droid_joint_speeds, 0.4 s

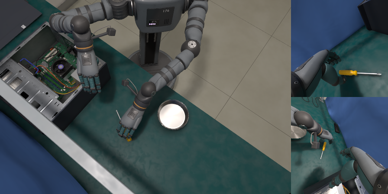R joints 96 76 -54 113 -94 98 -146, 403 -305 238, 0 0 -100, 100 0 0, 96, tips 15 -12 123, 21 106 124, 4 106 125, -13 107 122, -28 104 102. L joints 89 -14 -93 42 -106 39 -158, 580 -214 75, 18 -16 -97, -71 66 -24, 54, tips 15 -13 124, 21 -81 126, 4 -81 125, -12 -82 122, -27 -84 109. Torso joints 564. Camera 807 -176 1034, -35 7 -93, 13 99 2

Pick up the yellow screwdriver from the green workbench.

[0.00, 0.00, 0.00, 0.00, 0.00, 0.00, 0.00, 0.00, 0.000, 0.000, 0.000, 0.000, 0.000, 0.000, 0.000, 0.000, 0.000, 0.000, 0.000, 0.000, 0.000, 0.000, 0.000, -0.17, -0.07, -0.07, -0.14, -0.06, -0.15, -0.03, 0.44, 0.000, 0.000, 0.000, 0.000, 0.000, 0.000, 0.000, 0.000, 0.000, 0.000, 0.000, 0.000, 0.000, 0.000, 0.000, 0.000]
